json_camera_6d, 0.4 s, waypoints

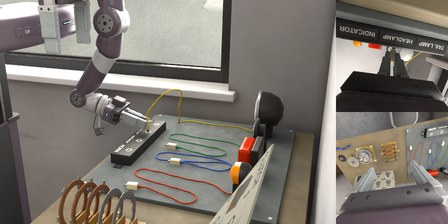R -188 -134 780, 1 94 34, 34 -32 88, 94. L -76 33 1289, 91 37 -18, 31 -33 89, 14. Base. Camera 531, -1 -94 -34
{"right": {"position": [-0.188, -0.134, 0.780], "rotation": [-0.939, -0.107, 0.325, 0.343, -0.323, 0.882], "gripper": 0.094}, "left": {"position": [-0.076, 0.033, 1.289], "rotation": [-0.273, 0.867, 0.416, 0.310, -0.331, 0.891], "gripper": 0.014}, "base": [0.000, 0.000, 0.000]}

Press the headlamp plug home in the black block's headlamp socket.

{"right": {"position": [-0.188, -0.133, 0.780], "rotation": [-0.939, -0.108, 0.325, 0.343, -0.324, 0.882], "gripper": 0.094}, "left": {"position": [-0.076, 0.049, 1.295], "rotation": [-0.289, 0.860, 0.420, 0.310, -0.331, 0.891], "gripper": 0.000}, "base": [0.000, 0.000, 0.000]}
